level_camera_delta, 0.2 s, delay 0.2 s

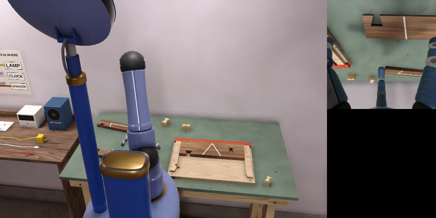R -136 965 1351, 6 96 29, -76 -14 64, 142, tips 0 -106 131, 92 54 132, -21 12 147. Base. Camera 1051, -2 50 86, 100 3 0

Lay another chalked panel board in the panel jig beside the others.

R404520487499500501500t500499499i500500500m500500500 B500500500
